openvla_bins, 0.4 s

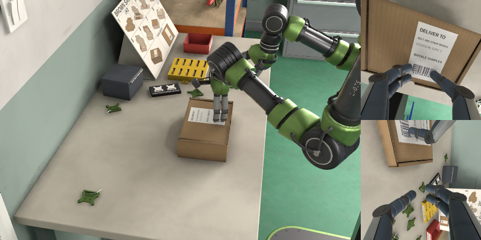R 178 -146 1424, -69 49 53, -70 -64 -32, 18, tips 0 -18 145, 12 17 147, -12 17 146. L 118 -23 1335, 1 80 60, -3 -60 80, 36, tips 0 27 146, 12 -25 147, -12 -26 146. Base. Camera 868, -1 -80 -60

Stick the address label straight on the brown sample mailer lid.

128 128 128 128 128 128 37 128 128 128 128 128 128 128 128 128 128 133 131 128 128 128 73 128 128 128 128 128 128 128 128 128 128 128 128
